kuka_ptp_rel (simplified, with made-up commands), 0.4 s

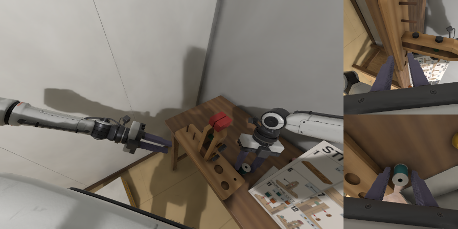R joints 92 42 -118 95 101 -74 45, 403 -240 28, -26 -2 -96, 6 -100 0, 50. L joints 94 66 -138 118 12 20 151, 371 103 102, 19 -88 -44, 35 -36 86, 33. Torso joints 391. Base. Head 15 47. Camera 147 21 560, 66 18 -73, 26 -97 0

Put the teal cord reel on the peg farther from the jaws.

R: PTP_REL {A1 0.03, A2 0.20, A3 -0.05, A4 0.40, A5 -0.35, A6 0.34, A7 0.22}
R: GRIP(14.2)
